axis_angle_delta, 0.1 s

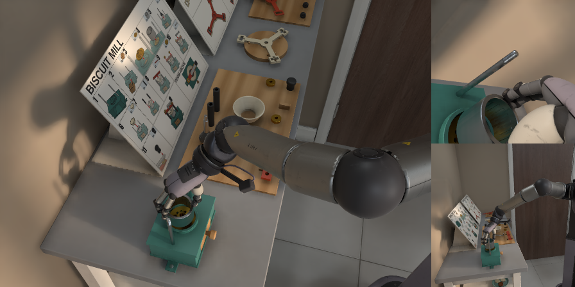R 502 -441 118, 14 -1 -99, 98 -13 14, 53, tips 13 9 104, 20 77 107, 5 74 105, -8 36 47. Base. Camera 668 -31 893, -32 -52 -79, -85 53 -1

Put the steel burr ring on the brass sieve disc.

position: -0.3 -0.1 -0.2; rotation: 0.91 -0.37 0.21 2.3; gripper: 3.8; thumb: 0.0 1.6 -0.2; index: 0.0 -0.1 0.0; middle: 0.0 -1.4 -0.2; ring: 0.0 0.0 0.0
